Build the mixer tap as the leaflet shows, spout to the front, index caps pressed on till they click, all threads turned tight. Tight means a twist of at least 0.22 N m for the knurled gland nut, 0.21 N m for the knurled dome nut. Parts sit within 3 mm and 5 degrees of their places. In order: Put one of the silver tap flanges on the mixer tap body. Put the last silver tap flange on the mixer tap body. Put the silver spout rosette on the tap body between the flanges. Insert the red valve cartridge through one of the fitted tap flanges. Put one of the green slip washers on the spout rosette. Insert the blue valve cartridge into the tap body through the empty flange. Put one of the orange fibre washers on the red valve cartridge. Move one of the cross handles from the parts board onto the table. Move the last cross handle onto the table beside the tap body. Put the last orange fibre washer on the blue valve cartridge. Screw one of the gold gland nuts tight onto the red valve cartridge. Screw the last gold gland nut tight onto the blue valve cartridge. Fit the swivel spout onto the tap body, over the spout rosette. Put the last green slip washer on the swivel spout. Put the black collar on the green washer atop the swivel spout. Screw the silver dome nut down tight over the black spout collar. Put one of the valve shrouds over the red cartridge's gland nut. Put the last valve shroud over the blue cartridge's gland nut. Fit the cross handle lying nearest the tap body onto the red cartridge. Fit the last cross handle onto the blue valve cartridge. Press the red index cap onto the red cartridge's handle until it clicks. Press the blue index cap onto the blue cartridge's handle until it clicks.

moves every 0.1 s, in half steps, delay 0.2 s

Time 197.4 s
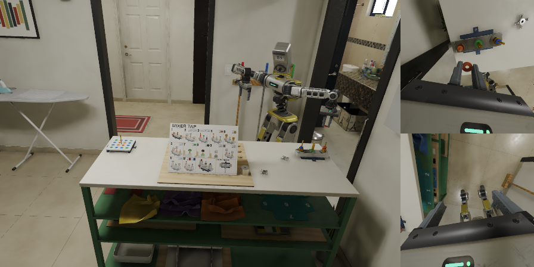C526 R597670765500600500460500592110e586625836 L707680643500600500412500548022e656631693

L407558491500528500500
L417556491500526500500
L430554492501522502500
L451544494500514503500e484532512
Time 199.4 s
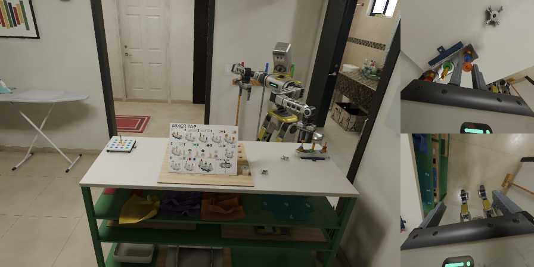C526 R597670765500600500460500592110e586625836 L683703642500600500430500571022e644645703

L500512500
L500524500
L500534500
L500540500
L500534500
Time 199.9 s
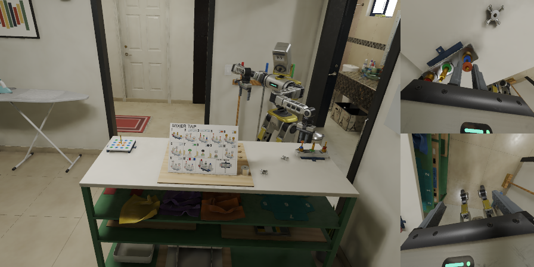C526 R597670765500600500460500592110e586625836 L683708642500600500430500571022e644648703

L502524499
L499512498
hold
hold
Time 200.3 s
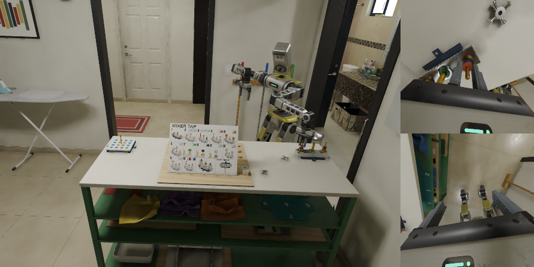C526 R597670765500600500460500592110e586625836 L683714642500600500430500571022e644651702

hold
L501502502500500500510
L501502502500500500509
L500500500
hold
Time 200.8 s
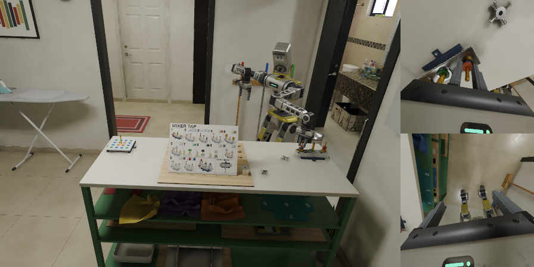C526 R597670765500600500460500592110e586625836 L683714642500600500430500571032e644651702

hold
hold
L500478500
L496454498
L477434492500498500500
